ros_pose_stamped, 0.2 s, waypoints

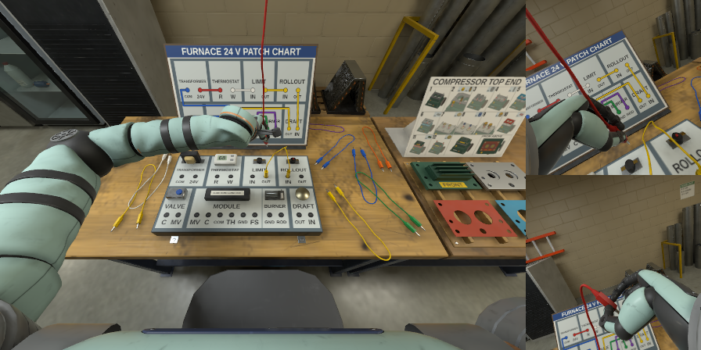R 504 -57 589, 44 77 -47, 87 -49 1, 3, tips 16 28 91, 16 48 92, 5 38 53. L 542 -7 185, 18 -36 -92, -98 -7 -16, 2, tips 14 -31 104, 20 -43 104, 5 -49 105. Base. Head 0 49. Camera 121 3 569, 58 0 -81, 0 -100 0
right_pose: {position: {x: 0.5040, y: -0.0575, z: 0.5888}, orientation: {x: -0.740, y: -0.432, z: -0.446, w: 0.257}}
right_gripper: {position: 0.0029}
right_thumb: {thumb_x: 0.0157, thumb_y: 0.0275, thumb_z: 0.0908}
right_index: {index_x: 0.0165, index_y: 0.0478, index_z: 0.0916}
right_middle: {middle_x: 0.0053, middle_y: 0.0383, middle_z: 0.0526}
left_pose: {position: {x: 0.5422, y: -0.0073, z: 0.1852}, orientation: {x: 0.705, y: -0.679, z: 0.190, w: 0.069}}
left_gripper: {position: 0.0020}
left_thumb: {thumb_x: 0.0135, thumb_y: -0.0310, thumb_z: 0.1039}
left_index: {index_x: 0.0197, index_y: -0.0427, index_z: 0.1042}
left_middle: {middle_x: 0.0048, middle_y: -0.0486, middle_z: 0.1051}
base: {forward: 0.0000, left: 0.0000, turn_left: 0.000}
head: {pan: 0.000, tilt: 0.851}

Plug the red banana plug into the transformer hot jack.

right_pose: {position: {x: 0.5032, y: -0.0572, z: 0.5891}, orientation: {x: -0.740, y: -0.432, z: -0.447, w: 0.257}}
right_gripper: {position: 0.0004}
right_thumb: {thumb_x: 0.0171, thumb_y: 0.0347, thumb_z: 0.0877}
right_index: {index_x: 0.0173, index_y: 0.0399, index_z: 0.0867}
right_middle: {middle_x: 0.0053, middle_y: 0.0379, middle_z: 0.0530}
left_pose: {position: {x: 0.5416, y: -0.0070, z: 0.1855}, orientation: {x: 0.705, y: -0.679, z: 0.191, w: 0.068}}
left_gripper: {position: 0.0000}
left_thumb: {thumb_x: 0.0125, thumb_y: -0.0437, thumb_z: 0.0991}
left_index: {index_x: 0.0187, index_y: -0.0394, index_z: 0.1028}
left_middle: {middle_x: 0.0049, middle_y: -0.0395, middle_z: 0.1010}
base: {forward: -0.0045, left: 0.0364, turn_left: 0.000}
head: {pan: 0.001, tilt: 0.849}
